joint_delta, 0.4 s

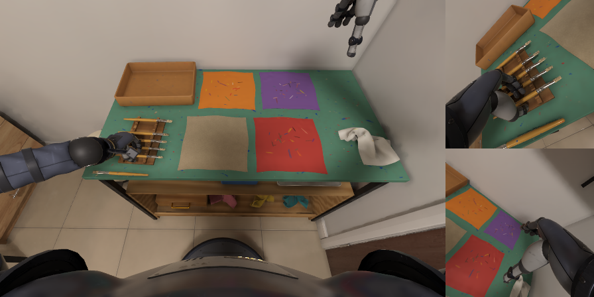R joints 80 50 -45 107 64 -103 42, 551 -261 1177, 0 0 -100, 100 0 0, 96, tips 15 -12 123, 21 106 124, 4 106 125, -13 107 122, -28 104 102. L joints 51 73 -86 117 25 -46 69, 462 311 811, 1 0 -100, -100 6 -1, 21, tips 15 -29 124, 24 -65 125, 6 -64 124, -9 -40 66, -21 -39 59. Torso joints 707. Base. Head 0 58. Camera 118 0 1404, 53 0 -85, 0 -100 0

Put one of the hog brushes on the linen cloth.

R501498499498499500499500 L500497498495508501495490t500494500i500506500m500504501r500500500l500501501 B500500500 E501500
